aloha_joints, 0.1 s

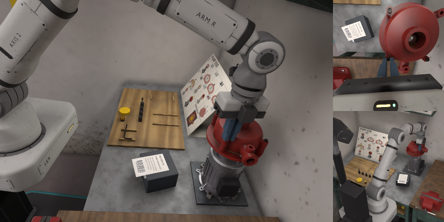R joints 2 36 77 0 67 -103, 682 -20 294, 0 -1 -100, 98 21 0, 8. Torso joints 476. Base. Camera 507 -429 637, 1 82 -58, 99 7 11
[0.031, 0.633, 1.336, -0.006, 1.175, -1.806, 0.07, 0.476, 0.000, 0.000, 0.000]

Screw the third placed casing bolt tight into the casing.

[0.031, 0.631, 1.339, -0.006, 1.173, -1.772, 0.00, 0.476, 0.000, 0.000, 0.000]
